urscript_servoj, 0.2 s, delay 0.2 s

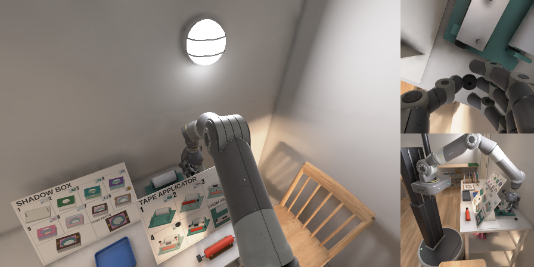R joints -14 58 3 74 -18 56 -47, 699 182 102, -1 0 -100, 64 77 0, 19, tips 0 -19 175, 30 11 176, 0 24 180, -30 12 175. Torso joints 858. Base. Camera 25 155 937, 77 -1 -64, -1 -100 0
servoj([-0.2392, 1.0156, 0.0585, 1.2936, -0.3217, 0.9837, -0.8275])
rq_move(223)
set_thumb([0.000, -0.019, 0.175])
set_index([0.030, 0.011, 0.176])
set_middle([0.000, 0.024, 0.180])
set_ring([-0.030, 0.012, 0.175])
set_torso([0.858])
set_base([0.000, 0.000, 0.0000])

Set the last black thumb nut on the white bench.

servoj([-0.2649, 1.1309, -0.0250, 1.2491, -0.1970, 0.8855, -0.4636])
rq_move(248)
set_thumb([0.000, -0.009, 0.171])
set_middle([0.000, 0.006, 0.174])
set_ring([-0.030, 0.011, 0.175])
set_base([0.000, 0.000, -0.0004])
